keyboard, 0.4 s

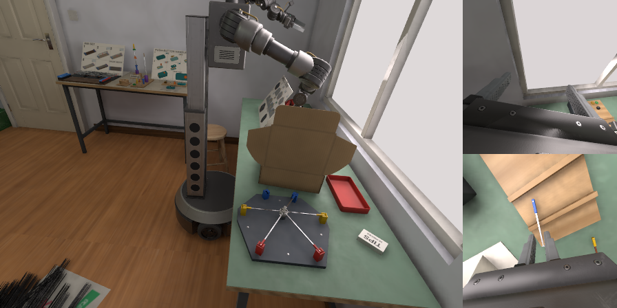R 395 570 1207, 2 100 2, -35 2 -94, 18. L 460 57 1691, 92 34 -18, -26 21 -94, 110. Base. Camera 1395, 4 52 85, 100 -7 0

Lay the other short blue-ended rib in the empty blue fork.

R> a1 f19
